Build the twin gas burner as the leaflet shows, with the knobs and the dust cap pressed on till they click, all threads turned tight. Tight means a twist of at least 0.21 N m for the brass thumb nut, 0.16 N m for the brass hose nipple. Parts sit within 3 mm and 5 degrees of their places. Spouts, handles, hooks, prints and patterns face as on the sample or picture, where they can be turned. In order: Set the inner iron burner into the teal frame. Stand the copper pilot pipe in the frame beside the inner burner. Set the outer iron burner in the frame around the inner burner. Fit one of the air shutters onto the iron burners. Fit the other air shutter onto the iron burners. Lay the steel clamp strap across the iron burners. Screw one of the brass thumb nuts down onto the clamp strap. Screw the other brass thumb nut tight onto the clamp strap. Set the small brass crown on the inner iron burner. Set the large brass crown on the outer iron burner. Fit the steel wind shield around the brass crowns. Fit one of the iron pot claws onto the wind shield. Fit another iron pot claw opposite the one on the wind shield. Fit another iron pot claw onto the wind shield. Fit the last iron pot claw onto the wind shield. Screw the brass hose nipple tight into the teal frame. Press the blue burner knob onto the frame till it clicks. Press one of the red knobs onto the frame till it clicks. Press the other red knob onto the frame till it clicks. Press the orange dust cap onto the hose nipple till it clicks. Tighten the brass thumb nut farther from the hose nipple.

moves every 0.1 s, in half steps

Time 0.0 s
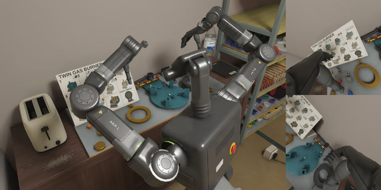C536 R562628536500600499427500568096t515488623i521606624m504606625r487607622l472604602e637621489 L466636476500600500574500432096t515512623i521394624m504394625r487393622l472396602e445608393

R501498496 L501498496
B502496494
B508487480
R502498502 B516475463
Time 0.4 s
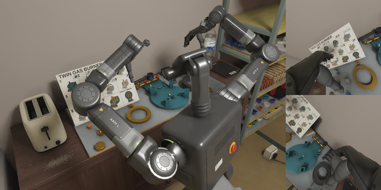C536 R568627538500600500430500571096t515488623i521606624m504606625r487607622l472604602e640621490 L471635482500600500571500429096t515512623i521394624m504394625r487393622l472396602e446608399

B521465449
B524459441
B524459441
B521464448
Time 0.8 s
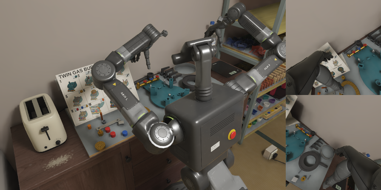C536 R600629556500600499443501582096t515488623i521606624m504606625r487607622l472604602e661621493 L495636518500600499557499418096t515512623i521394624m504394625r487393622l472396602e454608436

B515475462
B508487479
hold
hold
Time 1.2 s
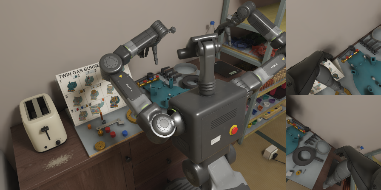C536 R610627557500600499447500585096t515488623i521606624m504606625r487607622l472604602e671621492 L502636524500600500553500415096t515512623i521394624m504394625r487393622l472396602e459608450

hold
hold
hold
hold
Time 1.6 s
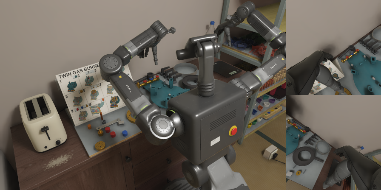C536 R610628558500600499447501585096t515488623i521606624m504606625r487607622l472604602e670621492 L503636525500600500553500415096t515512623i521394624m504394625r487393622l472396602e460608450

hold
hold
hold
hold
